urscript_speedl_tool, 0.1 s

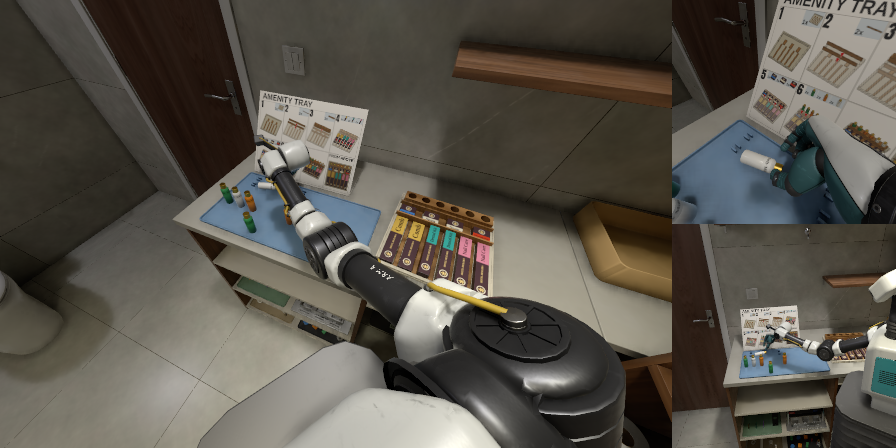R -205 512 666, -50 87 5, 11 1 99, 18, tips 15 23 124, 15 69 125, 6 43 74, -10 40 67, -22 39 60. Base. Head -32 47. Camera 579, 2 76 65, 100 -2 0

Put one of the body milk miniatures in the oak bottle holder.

speedl(in_tool([-0.010, -0.001, 0.024, 0.00, 0.00, 0.00]), a=5)
rq_move(207)
set_thumb([0.000, 0.000, 0.000])
set_index([0.000, 0.000, 0.000])
set_middle([0.000, 0.000, 0.000])
set_ring([0.000, 0.000, 0.000])
set_little([0.000, 0.000, 0.000])
set_base([0.000, 0.000, 0.00])
set_head([0.00, 0.00])
